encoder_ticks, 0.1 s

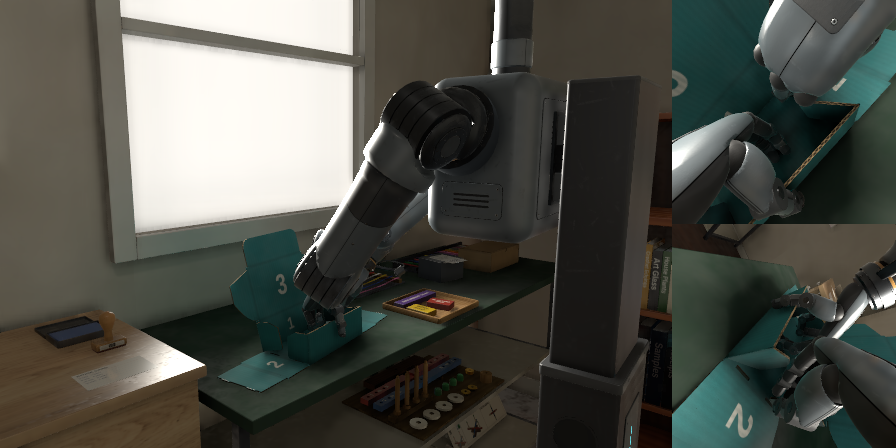R joints 59 62 -95 100 102 -11 -73, 545 -158 845, 43 3 -90, -7 100 0, 1, tips 15 35 123, 24 52 124, 6 54 123, -14 43 56. L joints 33 11 -59 81 25 -81 59, 479 -56 832, -43 2 -90, -90 9 43, 47, tips 17 -15 124, 26 -79 125, 6 -79 125, -13 -40 67. Torso joints 768. Base. Camera -291 869 1296, 63 -76 -16, -77 -63 0
2721,2754,963,3182,3210,1918,1215,1,15,35,123,24,52,124,6,54,123,-14,43,56,2426,2170,1373,2973,2327,1127,2719,47,17,-15,124,26,-79,125,6,-79,125,-13,-40,67,768,0,0,2048

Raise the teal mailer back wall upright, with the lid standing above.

2742,2778,973,3206,3213,1894,1232,6,15,32,123,24,57,124,6,57,123,-13,43,56,2429,2159,1370,2937,2348,1129,2707,44,18,-21,124,27,-85,126,6,-79,125,-13,-40,67,767,0,0,2048
